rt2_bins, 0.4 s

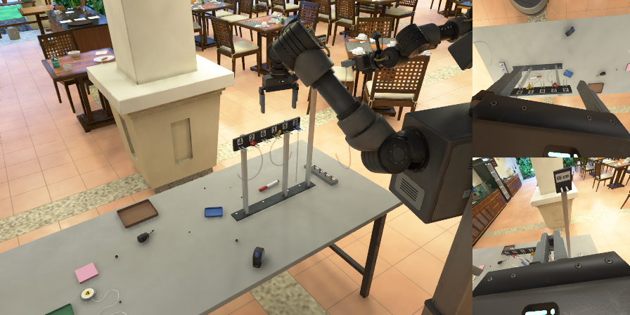R 595 95 732, 88 35 -32, 37 -93 0, 11. L 508 404 632, 0 0 -100, 0 100 0, 110. Base. Camera -660 856 1194, 83 -20 -53, -26 -96 -4

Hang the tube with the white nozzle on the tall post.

0 179 128 156 139 102 114 255 128 128 128 128 128 128 0 128 128 128
